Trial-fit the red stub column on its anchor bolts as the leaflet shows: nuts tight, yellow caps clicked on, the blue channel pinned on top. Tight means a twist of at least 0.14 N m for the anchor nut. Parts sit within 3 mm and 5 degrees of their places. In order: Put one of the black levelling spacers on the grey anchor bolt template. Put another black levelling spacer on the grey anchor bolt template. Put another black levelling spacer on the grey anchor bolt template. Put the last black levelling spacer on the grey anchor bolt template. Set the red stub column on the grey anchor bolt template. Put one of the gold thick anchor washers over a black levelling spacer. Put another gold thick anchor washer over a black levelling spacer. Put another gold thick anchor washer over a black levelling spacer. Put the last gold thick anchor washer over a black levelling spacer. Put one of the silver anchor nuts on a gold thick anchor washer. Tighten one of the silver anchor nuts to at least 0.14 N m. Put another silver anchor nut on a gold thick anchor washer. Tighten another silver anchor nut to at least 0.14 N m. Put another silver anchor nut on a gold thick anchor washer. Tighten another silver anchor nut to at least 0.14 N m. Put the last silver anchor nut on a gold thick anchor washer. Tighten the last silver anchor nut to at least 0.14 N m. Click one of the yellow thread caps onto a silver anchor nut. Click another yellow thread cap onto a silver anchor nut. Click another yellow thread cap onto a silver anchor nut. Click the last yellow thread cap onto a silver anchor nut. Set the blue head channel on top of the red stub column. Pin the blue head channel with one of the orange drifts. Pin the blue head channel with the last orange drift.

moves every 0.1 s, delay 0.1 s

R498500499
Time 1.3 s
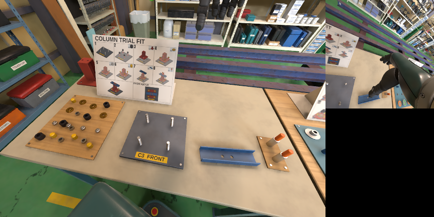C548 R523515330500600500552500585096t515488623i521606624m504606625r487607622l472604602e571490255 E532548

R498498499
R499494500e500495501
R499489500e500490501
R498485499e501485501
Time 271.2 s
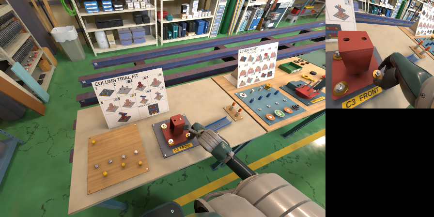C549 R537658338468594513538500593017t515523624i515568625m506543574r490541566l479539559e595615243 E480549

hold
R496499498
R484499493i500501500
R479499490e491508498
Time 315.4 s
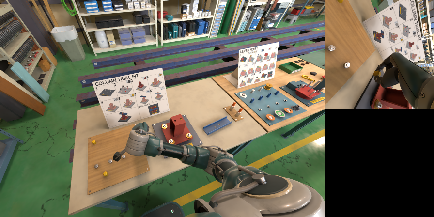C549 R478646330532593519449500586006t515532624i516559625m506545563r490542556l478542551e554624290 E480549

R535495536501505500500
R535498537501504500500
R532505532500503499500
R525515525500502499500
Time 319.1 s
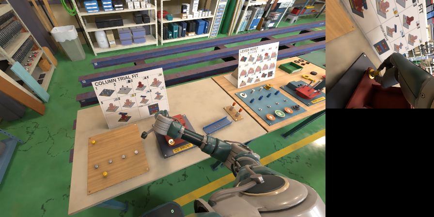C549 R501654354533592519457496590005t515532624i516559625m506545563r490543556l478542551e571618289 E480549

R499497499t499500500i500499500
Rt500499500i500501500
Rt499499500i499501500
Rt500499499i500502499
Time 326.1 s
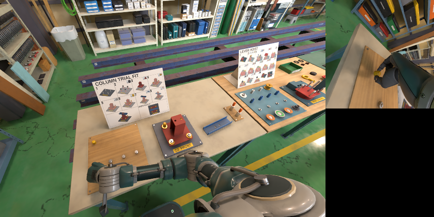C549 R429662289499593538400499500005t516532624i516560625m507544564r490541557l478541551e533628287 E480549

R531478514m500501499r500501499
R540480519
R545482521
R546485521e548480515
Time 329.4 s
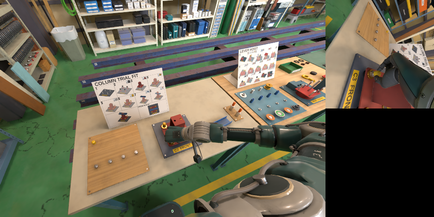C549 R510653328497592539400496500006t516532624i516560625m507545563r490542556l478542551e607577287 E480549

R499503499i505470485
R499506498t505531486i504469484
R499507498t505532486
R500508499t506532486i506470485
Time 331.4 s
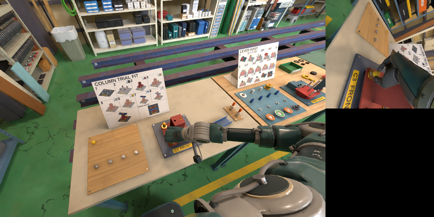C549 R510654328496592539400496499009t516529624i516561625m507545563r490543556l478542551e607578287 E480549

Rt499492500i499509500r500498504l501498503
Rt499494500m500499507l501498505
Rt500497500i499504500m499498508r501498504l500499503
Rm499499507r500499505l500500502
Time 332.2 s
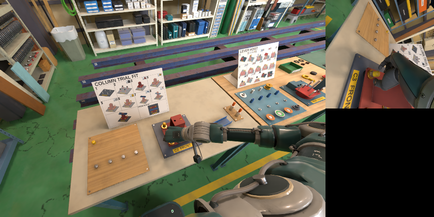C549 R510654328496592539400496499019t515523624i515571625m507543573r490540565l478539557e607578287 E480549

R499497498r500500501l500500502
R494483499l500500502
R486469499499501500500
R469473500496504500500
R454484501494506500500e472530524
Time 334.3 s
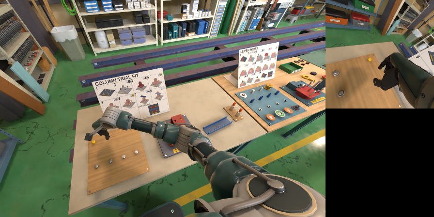C549 R418648330494599489415500553019t515523624i515571625m506544574r490540566l478539560e523611306 E480549

R460521500496506504500e464491494
R472524501498504503500e475488499
R487517501500502502500e487492500
R497505501
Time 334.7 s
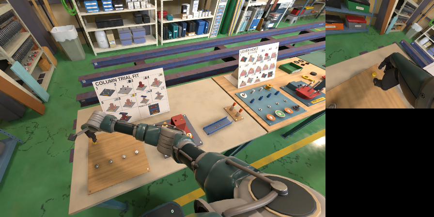C549 R400656330489598483420501559019t515523624i515571625m506544574r490540566l478539560e507608304 E480549

hold
hold
hold
hold
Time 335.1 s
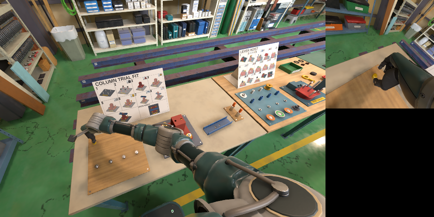C549 R399658331487598483420500560019t515523624i515571625m506544574r490540566l478539560e506607304 E480549

R500501499
hold
hold
hold
R501507499e499498502
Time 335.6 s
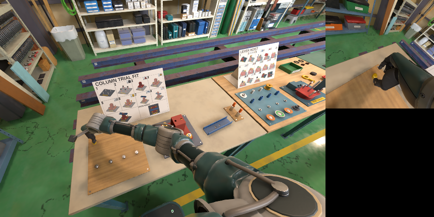C549 R399658331487598483420500560019t515523624i515571625m506544574r490540566l478539560e506607304 E480549

R501515499e499496504
R501516499500501500500e498496503
R500513499e498497501
R500510499e497497501
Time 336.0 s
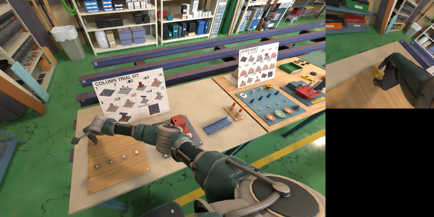C549 R399664331487598483420500561019t515523624i515571625m506544574r490540566l478539560e506606304 E480549

R500508499e498497501
hold
hold
hold
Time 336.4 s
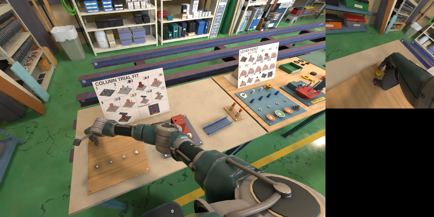C549 R399667331487598483420500561019t515523624i515571625m506544574r490540566l478539560e505605305 E480549

hold
Rt500502500i500498500
Rt500504500i500496500
hold
Rt500503500i500496500
Rt500503500i500496500
Rt500503500i500496500
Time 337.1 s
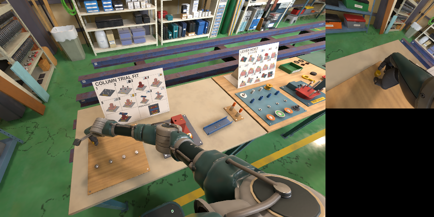C549 R399667331487598484420500561014t515527624i515567625m506544574r490540566l478539560e505605305 E480549

Rt500503500i500496500
Rt500503500i501496500
Rt500503500i501496500
Rt499503500i500495500
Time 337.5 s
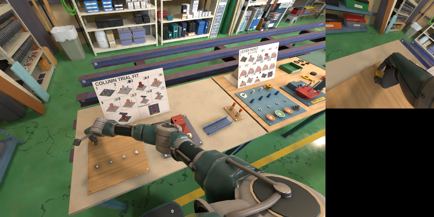C549 R399667331487598484420500561008t515530624i515562625m506544574r490540566l478539560e505605305 E480549

Rt500504499i500495498m500500499l500500499
Rt501511497i501489496m500500497r500500497l501500497
Rt502517495i503485494
Rm500500497r500500497l501501497
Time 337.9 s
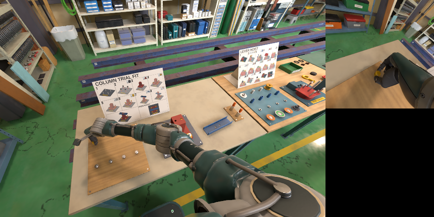C549 R399667331487598484420500561006t515531624i516560625m506544573r490540565l479539559e505605305 E480549

Rt502517495i503485495m500500497r500500497l501500498
Rm500500497r500500497l500500498
Ri502484494m500500497r500500497l500500498
R500499499
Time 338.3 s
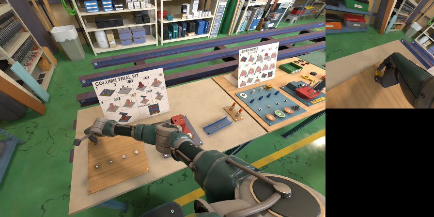C549 R399667331487598484420500561005t515532624i517560625m506544569r490540561l479540555e505605305 E480549

R500493499m500500497r500501497l500501498e501493506
R502485499e504488512
R511479500500501500500e515491515
R522477500500503500500m500500497r500501498l500501498e526497514
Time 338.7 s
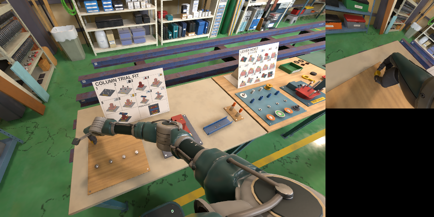C549 R399664331487598484420500561005t515532624i516560625m506544566r490541558l479541553e506603308 E480549

R535476500499504501500e539501514
R545478500499506501500e548502513
R551481501499507500500m500501499r499502499e551506506
R552483502498508500500
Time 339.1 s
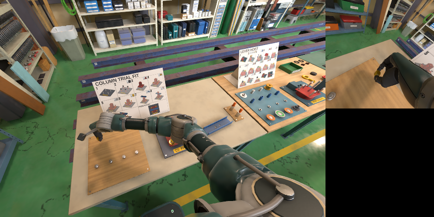C549 R413654331485598484425499566005t515532624i516560625m507544563r490541556l478542551e523603314 E480549

R552484502498508501500
R551484502498508501500
R551484502498509501500
R551485502499510501500
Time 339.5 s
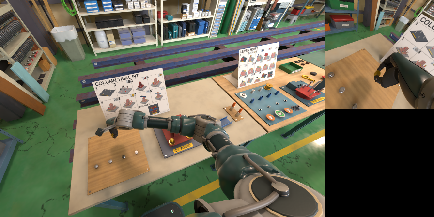C549 R435647333481597484433499574006t515532624i516560625m507545563r490543556l478542551e544605313 E480549

R551484502499510500500e548490494
R551484502499509500500e547486493
R551484502499509500500e547484491
R551485502499509500500
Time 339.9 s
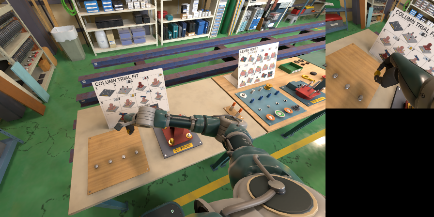C549 R458640334477596486445499583006t515532624i516560625m507545563r490543556l478542551e565601310 E480549

R551484502499509500500
R551484502500509500500
R550484502500509499500
R550484502500508499500
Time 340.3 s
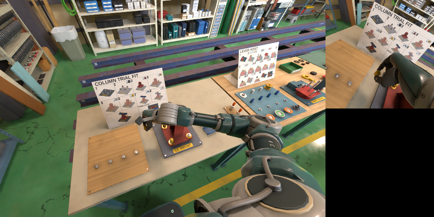C549 R480633336475596489457499590006t515532624i516560625m507545563r490543556l478542551e585593304 E480549

R550484502500508499500
R551485502500508498500
R551486502500508498500
R551487501500508498500
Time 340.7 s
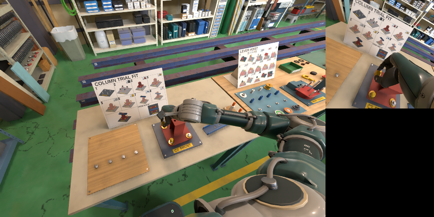C549 R502626337475597492469500595006t515532624i516560625m507545563r490543556l478542551e602578294 E480549

R551490501500507498500
R551496501501506498500
R547510500501506498500
R539525499500506498500
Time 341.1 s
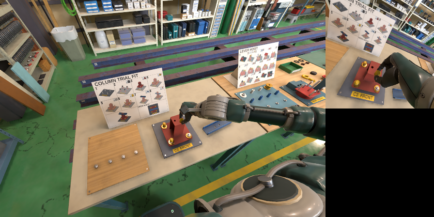C549 R525622339477597495479500598006t515532624i516560625m507545563r490543556l478542551e614556281 E480549

R524539498500506499500t503516494
R511548498500506499500
R503550498500504499500
R500543499500503499500
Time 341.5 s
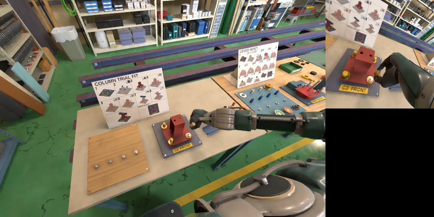C549 R537638339478598497488500599005t517532624i516560625m507545563r490543556l478542551e615554279 E480549

R499525498
R499508498
hold
hold
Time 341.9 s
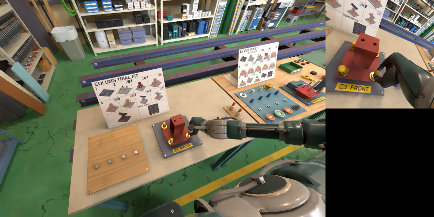C549 R537650338479598498491500600005t517532624i516560625m507545563r490543556l478542551e613562281 E480549

hold
hold
R499498499
hold
R499499499t500516495
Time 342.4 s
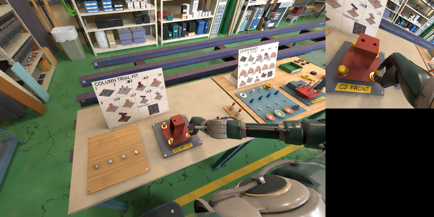C549 R537650339479598498491500600005t517532624i516560625m507545563r490543556l478542551e613562281 E480549

hold
hold
R499502498502500500500
R498504498504500500500
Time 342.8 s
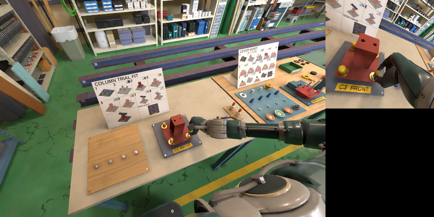C549 R537650339479598498491500600005t516532624i516560625m507545563r490543556l478542551e613562281 E480549

R499505498
R499504498
R499505499
R499505499
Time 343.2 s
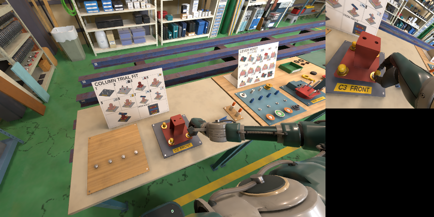C549 R536652339479598501491497600005t516532624i516560625m507545563r490543556l478542551e613563281 E480549

hold
R500501498
hold
hold
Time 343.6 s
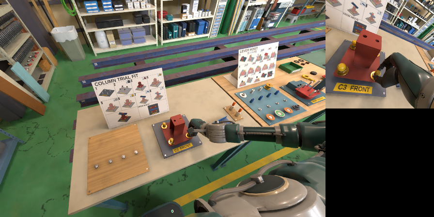C549 R537654338479598501491497600005t516532624i516560625m507545563r490543556l478542551e613564281 E480549

Rt501519493i503481492
R499500499t503529487i505471486m500500501
R499503499t503531486i506470485
R499506499t503531486
R499507499i506469485
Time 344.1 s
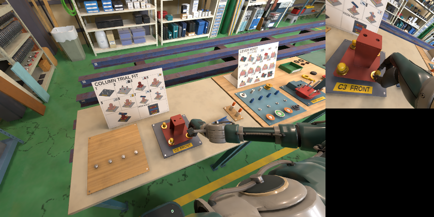C549 R537655339479598501491497600004t516533624i516560625m507545563r490543556l478542551e613565281 E480549

R500508499
hold
R500507499
hold
hold
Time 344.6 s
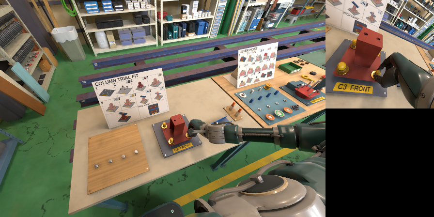C549 R537655339479598502491496599004t517533623i516560625m507545563r490543556l478542551e613566282 E480549

R500504499
R500501499
R499498500
R499496499
R499496499
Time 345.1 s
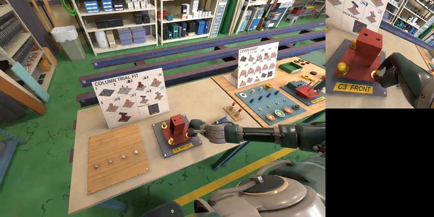C549 R537655338479598501491497600004t517533624i516560625m507545563r490543556l478542551e613565281 E480549

R499496499
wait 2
Rt501524491i504476489m500500499
Rt500508498i501491498m500500499
Rt500499500i499500500m500500501
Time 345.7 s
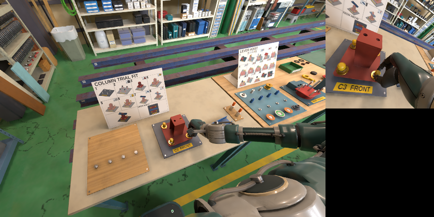C549 R536654338479598501491497600005t516533624i518560626m507545563r490543556l478542551e613565281 E480549

R499497499t500499500i499501500m500500501
Rt500499499i499502499
Rt500499499i499502499
Rt500496500i499506500m500500501r500499501l500499501
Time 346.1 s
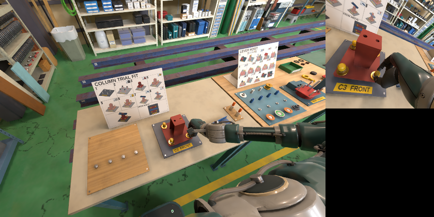C549 R536654339479598501491497600009t516530624i516562625m507545564r490543556l478542551e613565281 E480549

Rt500492500i500508500m500498504r500499502
Rt500494501m500499503r500498506l501498505
Rm500499506r500499504l501499504
Rt499499500m500500506r500499507l501498504
